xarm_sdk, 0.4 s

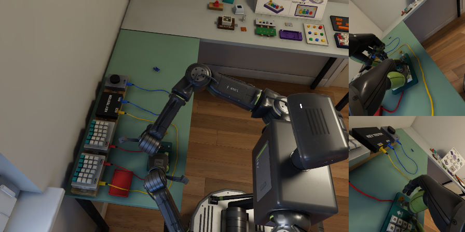R 497 -169 68, -1 -4 -100, 2 -100 4, 21, tips 15 29 124, 24 64 126, 6 65 125, -10 40 66, -21 39 59. L 438 -75 12, 1 -11 -99, -7 99 -11, 0, tips 33 -78 94, 29 -110 121, 6 -40 64, -10 -38 59, -22 -38 55. Base. Camera 379 390 1140, 3 -55 -84, -99 -12 4
right.set_servo_cartesian([496.9, -168.6, 67.8, 177.7, 0.6, 0.9])
right.set_gripper_position(183)
right.move_thumb(14.9, 28.8, 124.4)
right.move_index(23.6, 64.2, 125.7)
right.move_middle(6.3, 64.8, 125.1)
right.move_ring(-9.5, 40.1, 66.0)
right.move_little(-21.2, 39.0, 59.4)
left.set_servo_cartesian([438.0, -75.1, 11.8, -173.7, -0.1, -176.0])
left.set_gripper_position(0)
left.move_thumb(33.1, -78.1, 94.4)
left.move_index(28.7, -110.3, 121.1)
left.move_middle(5.7, -40.1, 64.4)
left.move_ring(-10.1, -37.7, 58.6)
left.move_little(-22.2, -37.8, 54.5)
base.move(0.0, 0.0, 0.0)

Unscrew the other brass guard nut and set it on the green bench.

right.set_servo_cartesian([495.4, -169.7, 50.1, 177.7, 0.6, 1.0])
right.set_gripper_position(187)
right.move_thumb(15.3, 28.7, 124.8)
right.move_index(23.6, 64.4, 125.8)
right.move_middle(6.3, 64.9, 125.1)
right.move_ring(-9.6, 40.1, 66.2)
right.move_little(-21.4, 39.0, 59.6)
left.set_servo_cartesian([438.4, -71.5, 1.0, -176.6, 0.0, -175.9])
left.move_thumb(33.0, -78.9, 94.5)
left.move_index(26.0, -95.6, 125.0)
left.move_ring(-10.2, -37.6, 58.9)
left.move_little(-22.0, -37.9, 54.4)
